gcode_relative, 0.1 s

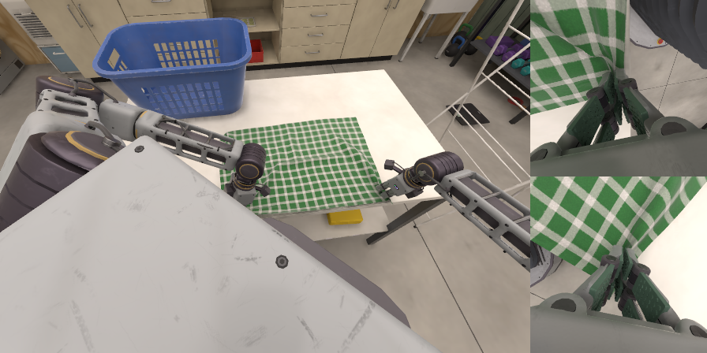R 621 -75 32, 18 18 -97, 91 -42 9, 2. L 238 295 39, -32 12 -94, -56 -83 9, 3. Camera 81 44 693, 42 33 -85, 61 -79 0

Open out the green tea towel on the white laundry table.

T1 G91 G1 X0.0 Y0.0 Z0.0 A-0.2 B0.2 C0.0 S2.0
T2 G91 G1 X0.5 Y0.4 Z0.3 A0.0 B0.0 C0.0 S5.6
